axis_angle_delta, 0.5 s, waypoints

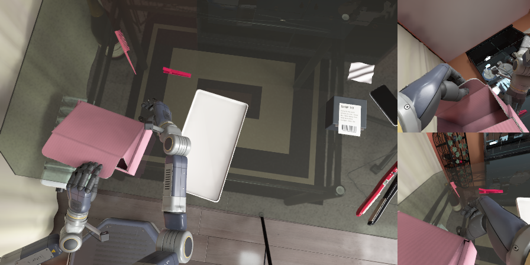R 639 -128 815, 11 76 -64, 99 -15 0, 32, tips 15 25 125, 21 72 125, 4 71 126, -12 72 121, -27 74 110. L 403 -49 948, 96 -24 -17, -16 6 -99, 0, tips 15 -41 124, 20 -53 125, 3 -53 126, -12 -53 122, -28 -53 110. Base. Camera 282 -375 1919, 26 3 -96, 10 -99 -1

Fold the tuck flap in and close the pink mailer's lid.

right position: 0.0 0.1 -0.1; gripper: 3.7; thumb: 0.1 -0.5 -0.1; index: 0.0 0.0 0.0; ring: 0.0 0.0 0.0; little: 0.0 0.0 0.0
left position: 1.2 -0.2 -3.4; rotation: -0.34 -0.94 -0.03 7.8; thumb: 0.5 -3.4 -1.8; index: 0.0 1.6 -0.8; middle: 0.1 1.1 -0.5; ring: 0.0 0.5 -0.2; little: 0.1 0.4 -0.2
base: 0.0 0.0 0.0
